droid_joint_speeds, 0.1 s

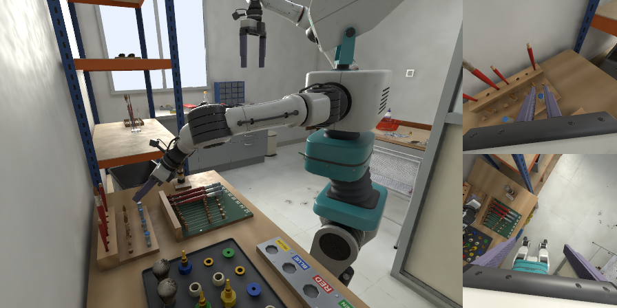R joints 146 -4 -123 44 152 -111 42, 439 -28 1338, 0 0 -100, 0 -100 0, 128. L joints 85 66 -111 96 35 -61 96, 576 509 895, 54 46 -71, 65 -76 0, 21. Torso joints 398. Base. Camera -148 869 1316, 59 -73 -34, -78 -62 -2

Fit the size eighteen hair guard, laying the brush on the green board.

[0.01, 0.01, 0.00, 0.03, 0.00, 0.02, 0.01, 0.00, -0.08, -0.14, -0.20, -0.16, -0.14, 0.17, 0.26, 0.84, 0.003, 0.000, 0.000, 0.00]
